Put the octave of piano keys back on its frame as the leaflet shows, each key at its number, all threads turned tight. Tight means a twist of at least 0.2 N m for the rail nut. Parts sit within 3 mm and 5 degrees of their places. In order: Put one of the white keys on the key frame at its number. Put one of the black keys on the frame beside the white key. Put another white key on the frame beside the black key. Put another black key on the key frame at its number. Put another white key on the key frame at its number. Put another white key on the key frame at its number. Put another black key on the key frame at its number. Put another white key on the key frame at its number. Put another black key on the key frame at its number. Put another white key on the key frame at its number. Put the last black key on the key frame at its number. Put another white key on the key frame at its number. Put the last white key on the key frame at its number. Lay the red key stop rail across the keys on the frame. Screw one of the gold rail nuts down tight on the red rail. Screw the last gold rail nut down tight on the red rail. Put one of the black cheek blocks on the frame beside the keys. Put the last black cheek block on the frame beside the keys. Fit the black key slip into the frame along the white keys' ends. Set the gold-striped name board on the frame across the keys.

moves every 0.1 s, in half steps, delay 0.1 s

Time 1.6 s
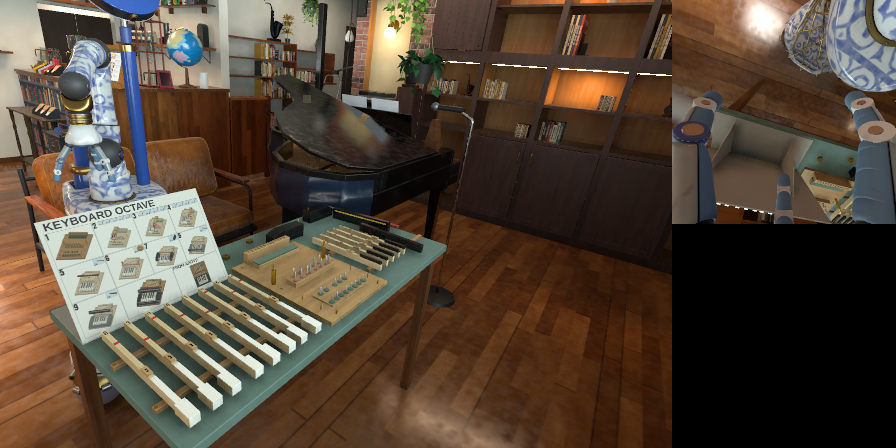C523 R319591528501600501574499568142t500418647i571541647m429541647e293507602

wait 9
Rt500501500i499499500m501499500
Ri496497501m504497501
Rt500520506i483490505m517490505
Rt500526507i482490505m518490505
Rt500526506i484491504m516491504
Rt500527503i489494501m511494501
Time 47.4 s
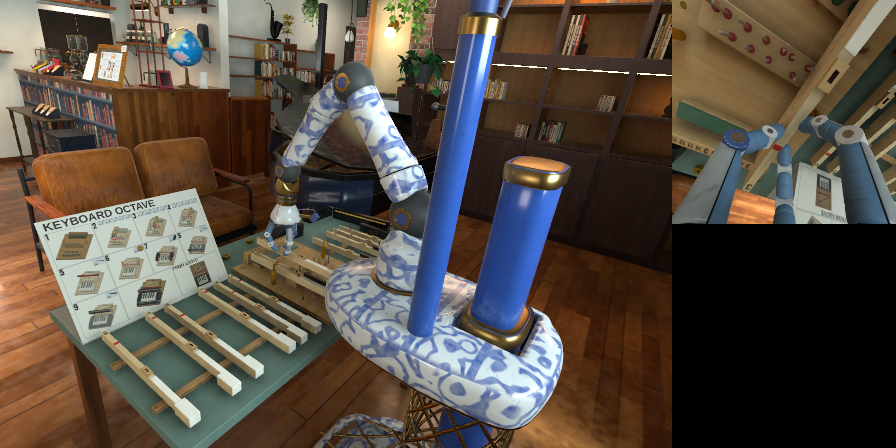C523 R469636516498600498440497420023t500492646i521515646m478513646e509510487

hold
hold
hold
R496508500500498498500
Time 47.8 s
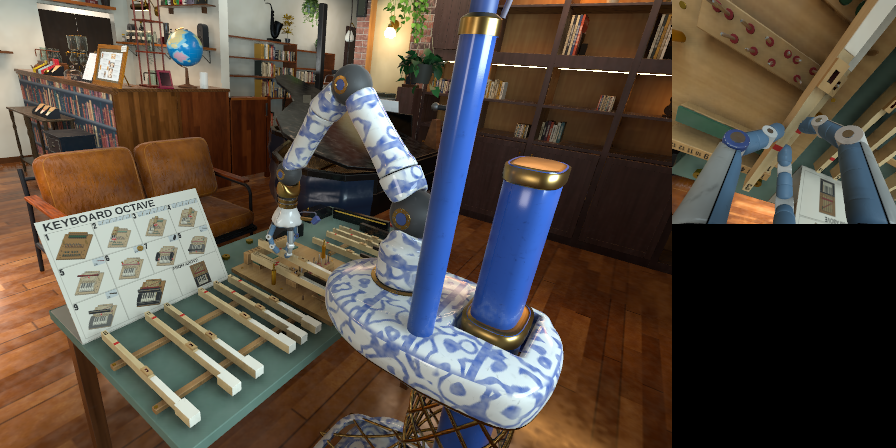C523 R469638517498600498440497420023t500492646i521515646m478513646e509511488

R494516499
R496524500
R500526500
R502522498501500504500
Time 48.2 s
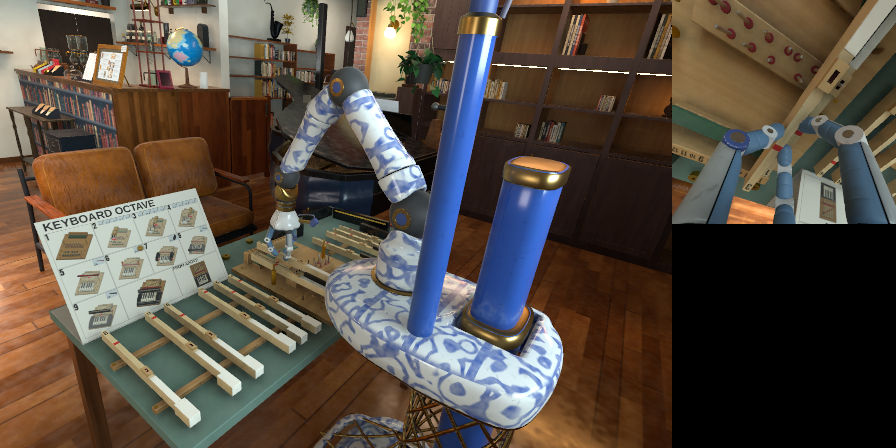C523 R469641517499600498441498419023t500492646i521514646m478514646e506513489

R502516496505500509500
R502508498505500507500
hold
hold
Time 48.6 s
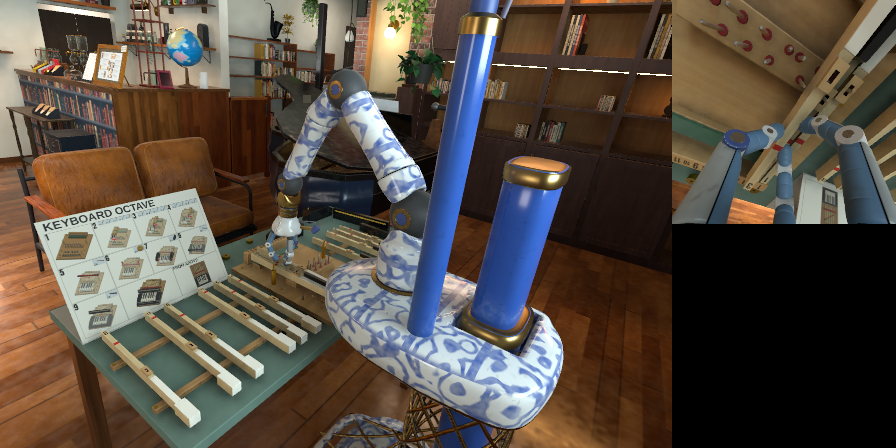C523 R469645517496600501441498419023t500492646i521514646m478514646e506514490

R500498500
hold
hold
Rt500489500i510506500m490506500
Rt500491498i509505499m491505499
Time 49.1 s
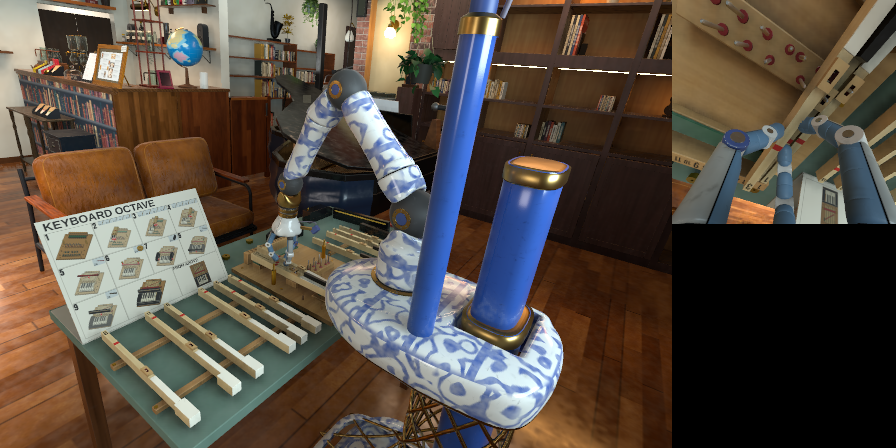C523 R469645517496600501441498419023t500492646i521514646m478514646e506514490

Rt500491498i509505499m491505499
Rt500494500i510506500m490506500
Rt500498502i506502501m494503501
Rt500500502m497501501
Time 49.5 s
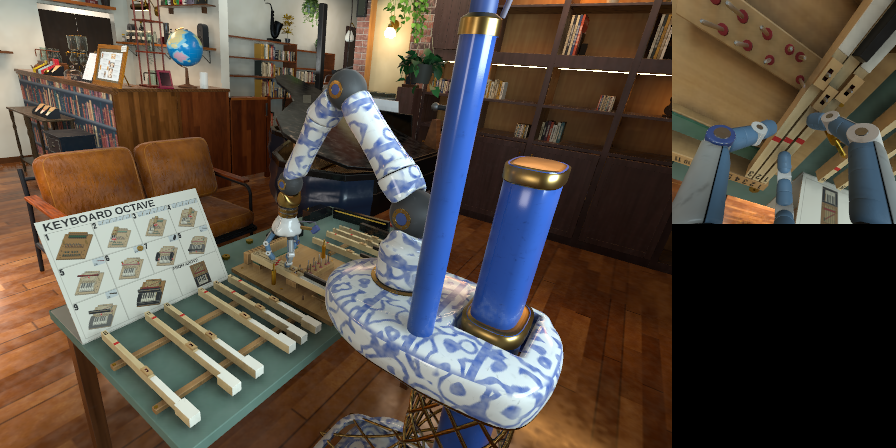C523 R469645517496600501441498419048t500482644i533521645m467520646e506514490

Rt500502502i500499501
Rm501499500
Ri499498500
Ri500499500
hold
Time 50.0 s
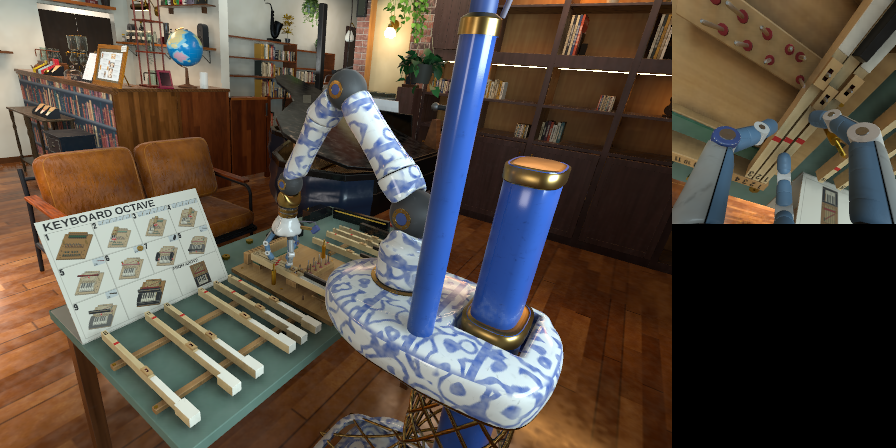C523 R469645517496600501441498419048t500483647i534520646m465520646e506514490

hold
R500488500
R504474502
R516458516
R530450534e535474492
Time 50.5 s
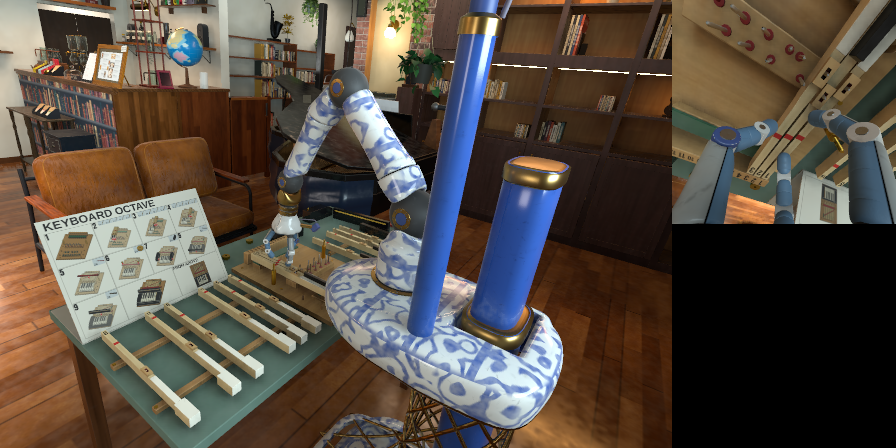C523 R469642517495600501441498419048t500483647i534520646m466520646e507513489

R549462558
R563482574500502498500
R570496583
R572498583
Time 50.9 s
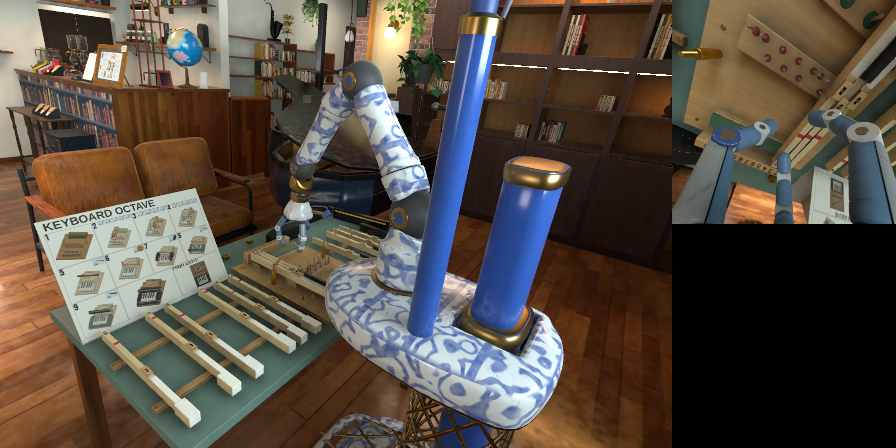C523 R478635528496600501441498419048t500483647i534520646m466520646e516509491

R572498583498500498500
R572500583
R570504583500502498500
R571506581
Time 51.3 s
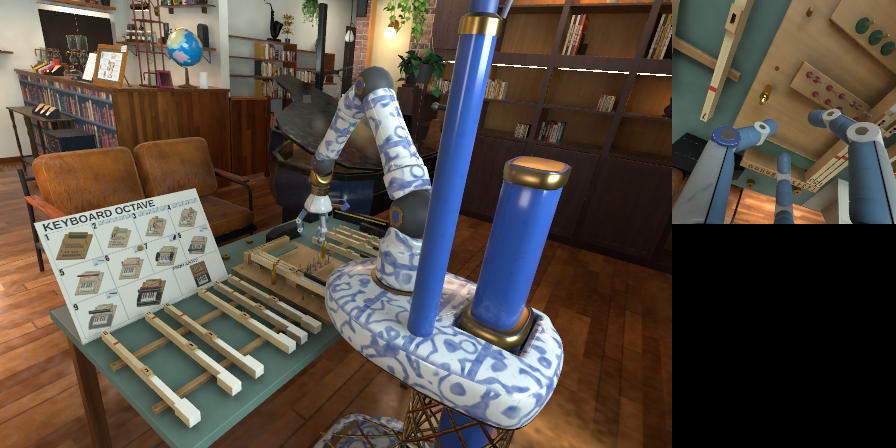C523 R493635545497600500441498420048t500483647i534520646m466520646e524512500

R571514581500502498500
R571522581
R569526579500500496500
R569526579e521544545
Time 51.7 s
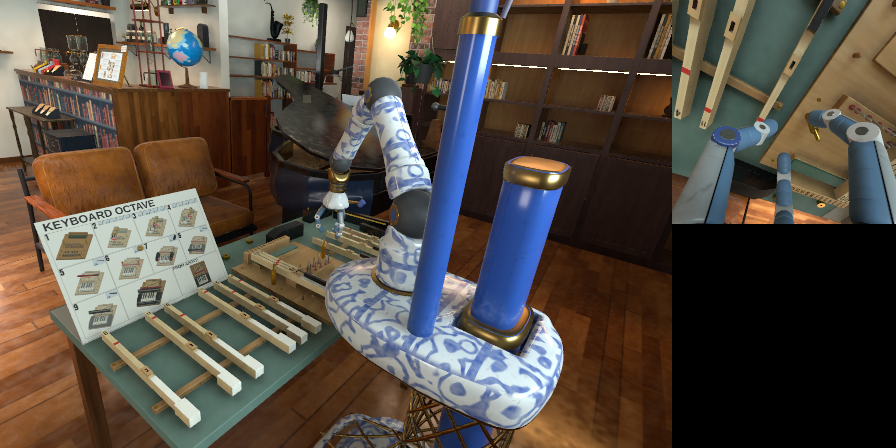C523 R508638562497600499440498420048t500483647i534520646m466520646e531518510

R569526579502502498500
R569526579
R563526574502502498500
R555522563
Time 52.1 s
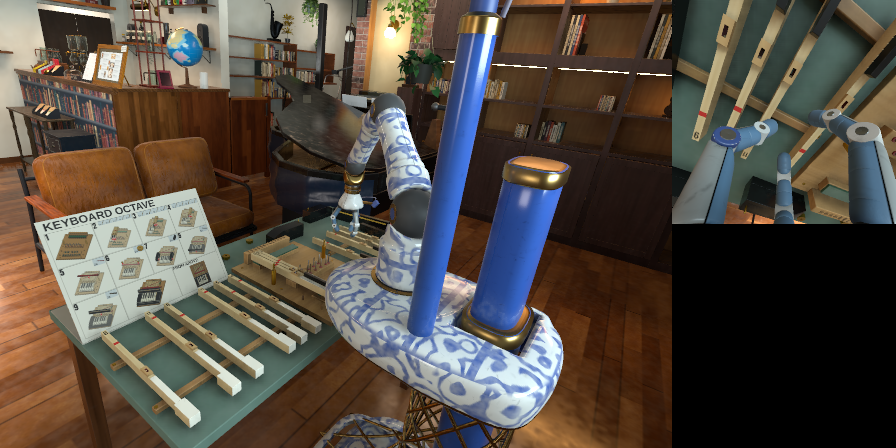C523 R523643579499600499439498421048t500483647i534520646m466520646e537529519

R539516545
R525508527
R510504513
R503502504
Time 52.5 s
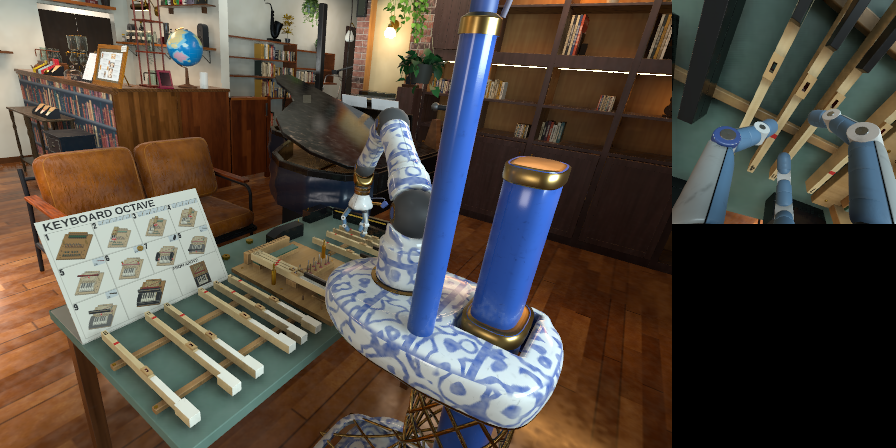C523 R532647590499600499439499421048t500483647i534520646m466520646e541537525

hold
hold
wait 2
R498498500
hold
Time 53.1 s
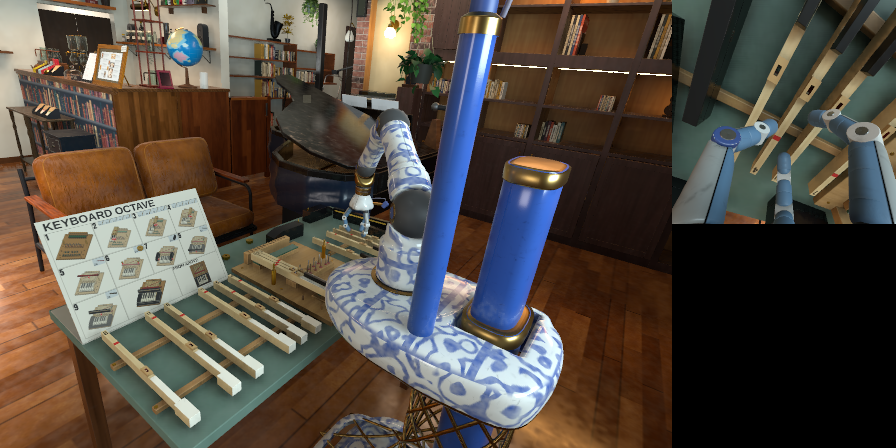C523 R532647590499600500439500421048t500483647i534520646m466520646e542537525

hold
hold
R500506502
R498514502
R498524500
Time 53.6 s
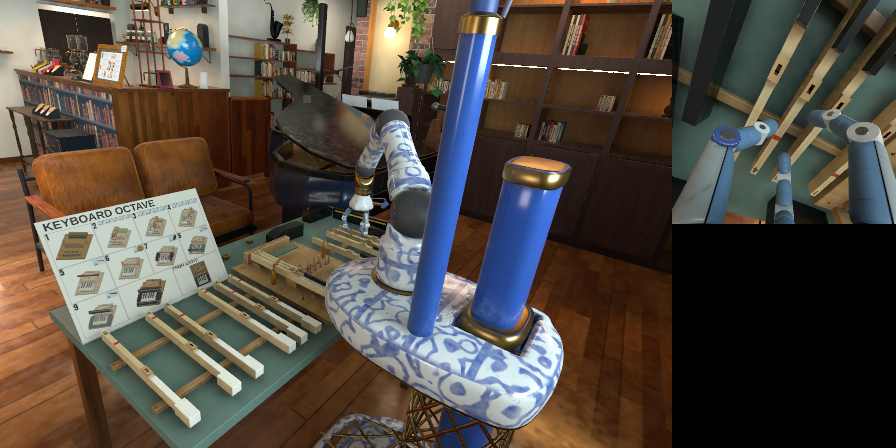C523 R532648590499600500439499421048t500483647i534520646m466520646e541538525

R498530500
R500528500
R500520500
R500510500
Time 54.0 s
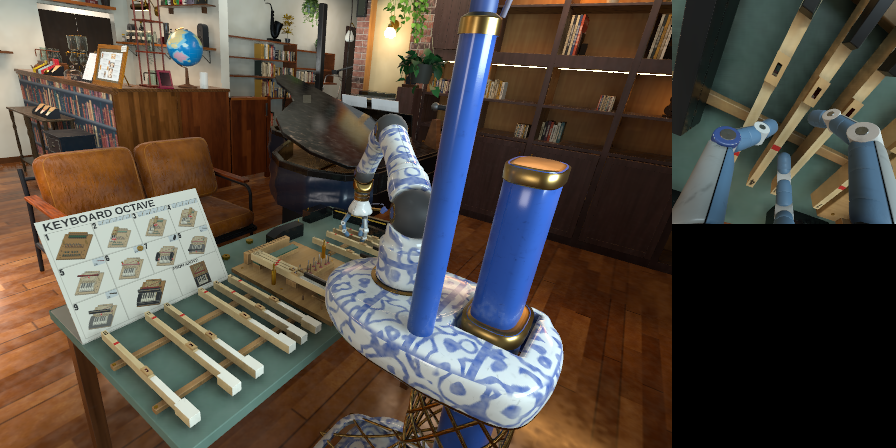C523 R532653590500600500439499421048t500483647i534520646m466520646e541541527

hold
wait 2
Rt500511499i490494500m510494500
hold
Ri490494500m510494500
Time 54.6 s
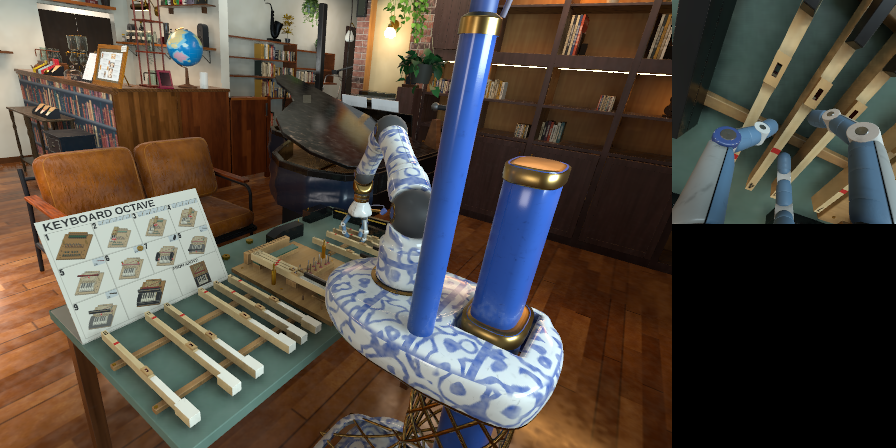C523 R532654590499600500439500421044t500485647i533519647m467519647e541542527

Rt500504499i495497500
Rt500506498i494496500m507495500
Rt500508497i493494499m509493499
Rt500510495i492493498m509492498
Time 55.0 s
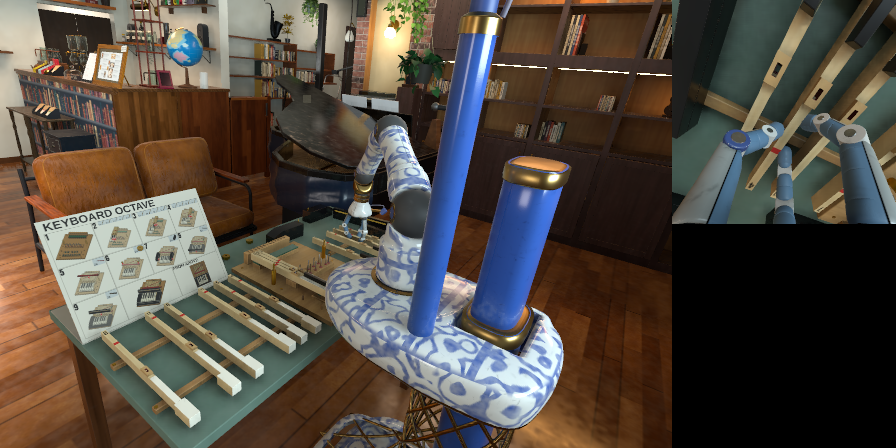C523 R532654590499600500439500421028t500492647i524515647m476515647e541542527

Rt500511494i494492497m508490496
Rt500512492i496491496m505490495
Rt500512492i498490496m501490496
hold
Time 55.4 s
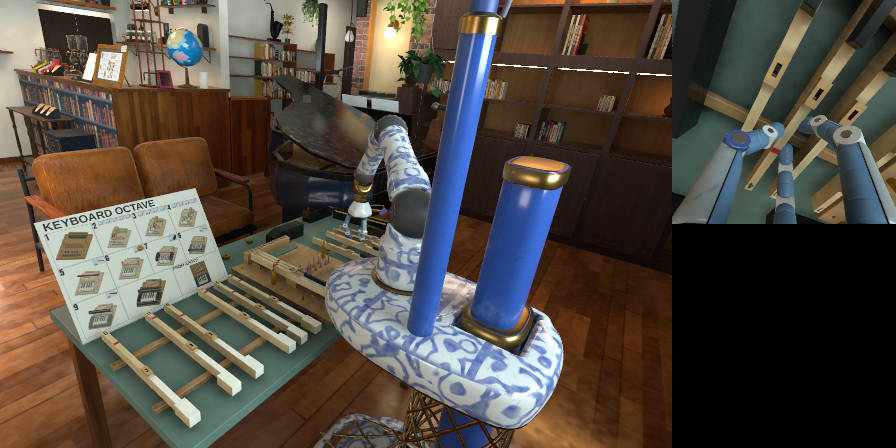C523 R532654590499600500439500421022t500492646i521514647m480514647e541542527

hold
R500488500
R498472498
R490450487
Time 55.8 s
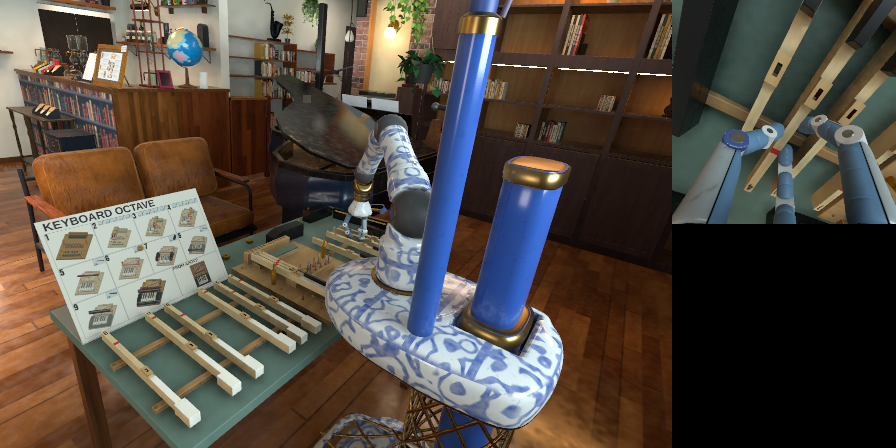C523 R532653591499600500439500421022t500492646i521514646m480514646e541542527

R479434475
R461434455
R445442437
R437452426
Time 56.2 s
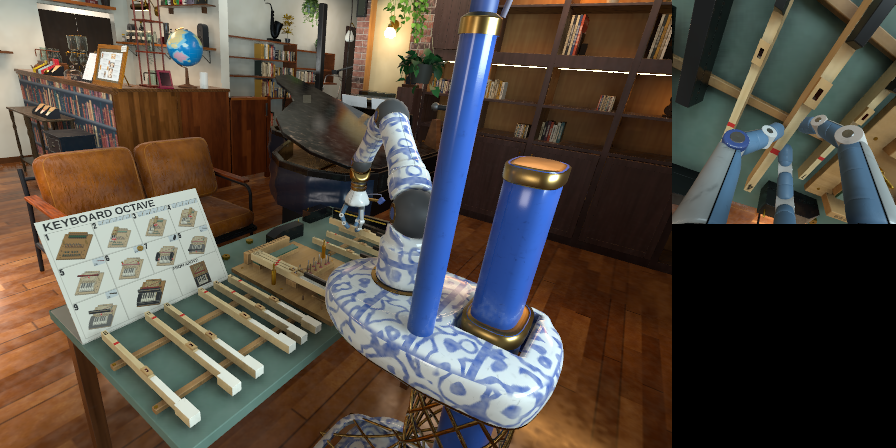C523 R526640583499600500439500421022t500492646i521514646m480514646e539531521

R435458423
R431470421e460454451
R429480421
R427490419
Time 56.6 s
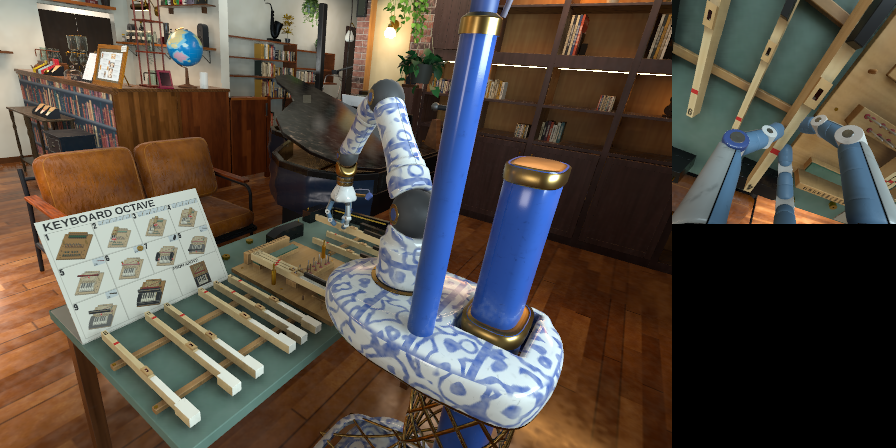C523 R512633567500600501439500421022t500492646i521514646m479514646e532518510

R430496417
R430498417
R428500417
R427502419
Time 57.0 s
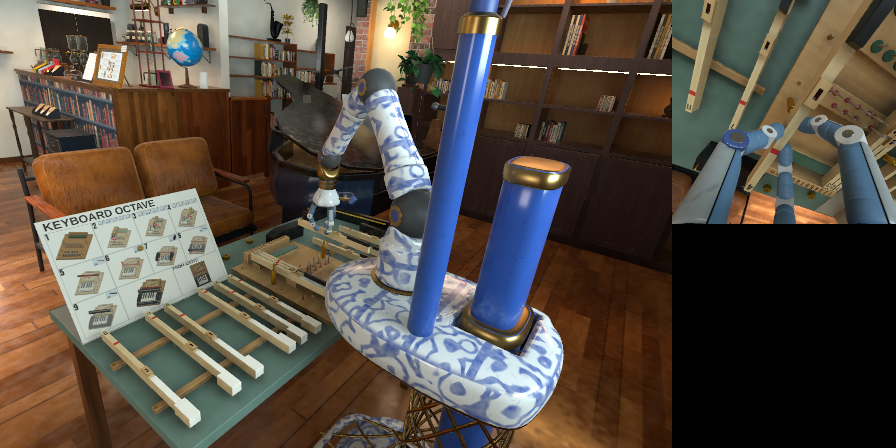C523 R497632550500600500439500421022t500492646i521514646m479514646e525512501

R429508419
R429512419
R431518419
R437520426500498500500
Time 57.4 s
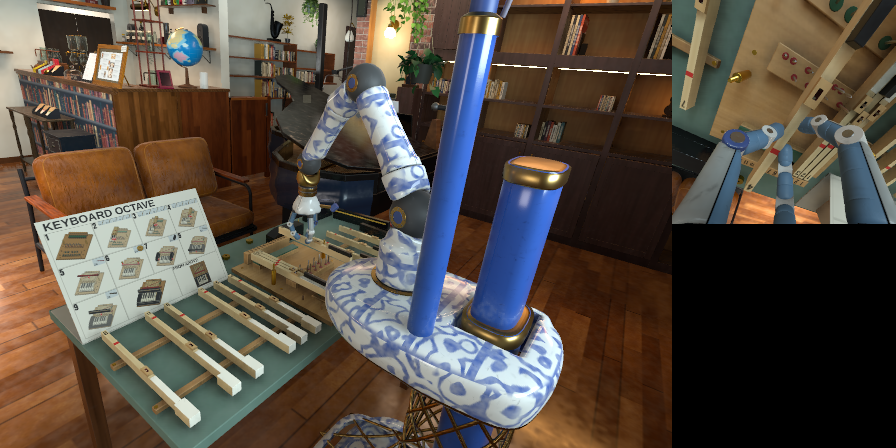C523 R482634533500600500439500421022t500492646i521514646m479514646e517510494

R446520435
R461514453
R475508471
R490502487
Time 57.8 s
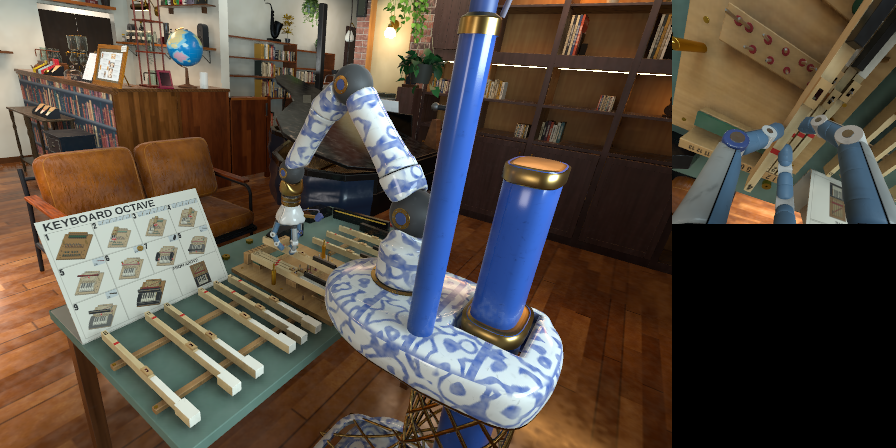C523 R472638521501600501439501421022t500492646i521514646m479514646e509511489

R497500496
hold
hold
R500508500500500496500
R500516500501500494500
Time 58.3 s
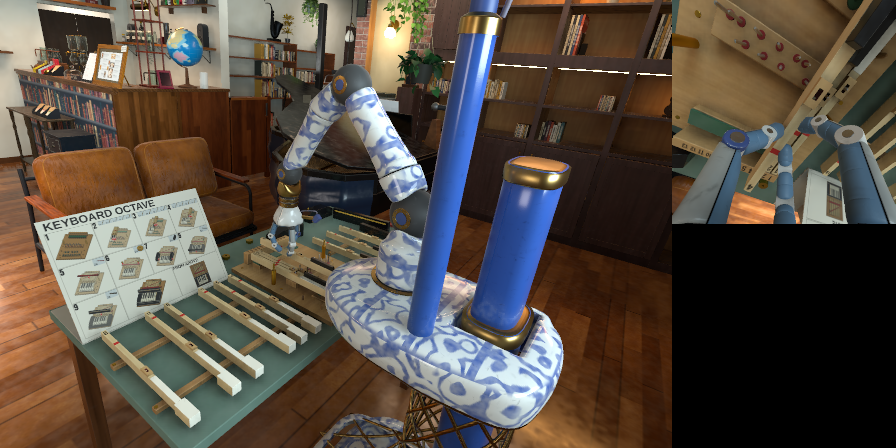C523 R471638520500600500439501421022t500492646i521514646m479514646e508511488

R498524500
R500526500502500500500
R502522498503500504500
R502516498507500509500
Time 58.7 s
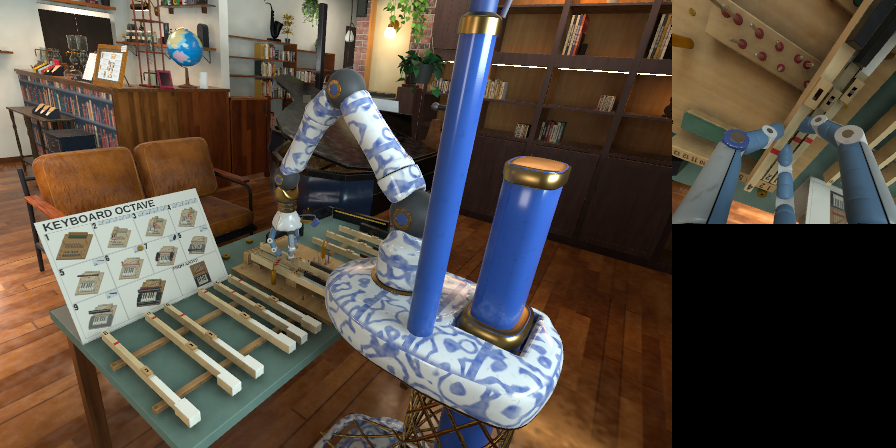C523 R471643520503600501439503421022t500492646i521514646m479514646e505514489

R502508498
hold
hold
hold
